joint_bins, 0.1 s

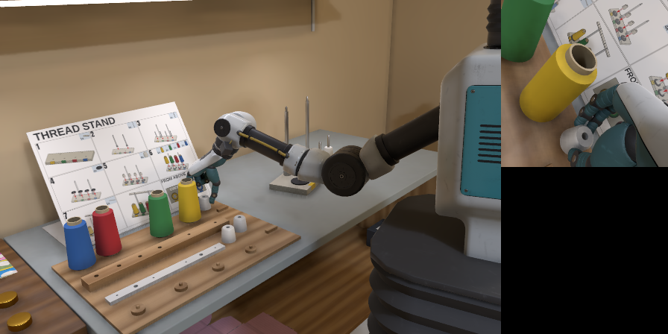R joints 51 -6 61 9 -75 -21, 682 -131 38, 0 0 -100, 91 42 0, 23, tips 15 28 124, 24 67 125, 6 65 125, -9 41 57, -21 40 52. Torso joints 332. Base. Camera -22 739 523, 50 -79 -34, -85 -52 -5

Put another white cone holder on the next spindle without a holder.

124 131 141 128 121 132 23 128 128 128 128 128 128 128 128 128 128 128 128 128 128 128 128 128 128 128
